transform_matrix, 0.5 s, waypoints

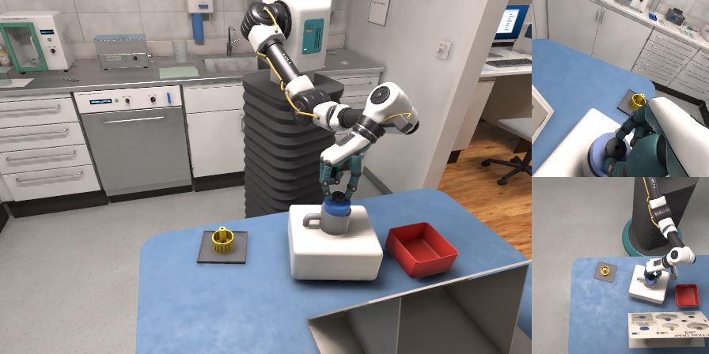R 574 -329 193, 23 -12 -97, -45 -89 0, 15, tips 15 26 125, 15 67 126, 6 44 74, -10 40 66, -22 39 60. Base. Camera 969 -798 623, -69 47 -55, 55 83 2
matrix: 0.864 -0.447 0.231 0.574 -0.432 -0.895 -0.116 -0.329 0.259 0.000 -0.966 0.193; gripper: 0.015; thumb: 0.015 0.026 0.125; index: 0.015 0.067 0.126; middle: 0.006 0.044 0.074; ring: -0.010 0.040 0.066; little: -0.022 0.039 0.060
base: 0.000 0.000 0.000

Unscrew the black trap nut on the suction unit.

matrix: 0.971 -0.068 0.228 0.575 -0.067 -0.998 -0.011 -0.330 0.228 -0.005 -0.974 0.193; gripper: 0.000; thumb: 0.015 0.036 0.122; index: 0.017 0.053 0.122; middle: 0.006 0.044 0.069; ring: -0.010 0.040 0.061; little: -0.020 0.039 0.056
